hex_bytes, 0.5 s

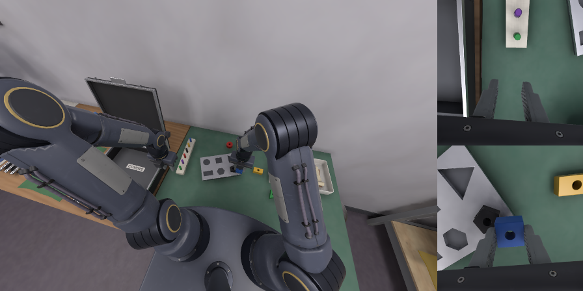R 113 708 355, 0 100 0, 94 0 -33, 35. L -236 629 321, 0 100 0, 97 0 -25, 30. Base. Head 14 54. Camera 1576, 0 81 58, 100 0 0

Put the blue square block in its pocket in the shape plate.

8F04C87FD8047F548BFFB800800800800800800B91800800800800800
